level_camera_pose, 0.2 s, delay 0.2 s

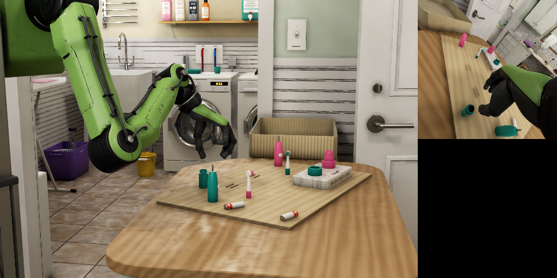R 10 330 1496, 1 100 0, 98 -1 20, 39, tips 15 19 124, 24 73 125, 7 74 125, -10 41 66. Base. Camera 1292, 0 19 98, 100 1 0
R502582624501600500598499520039t500500500i500500500m500500500r500500500 B500500500

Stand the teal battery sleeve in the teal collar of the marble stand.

R501583624501600500598499521039t500501500i500499500m500499500
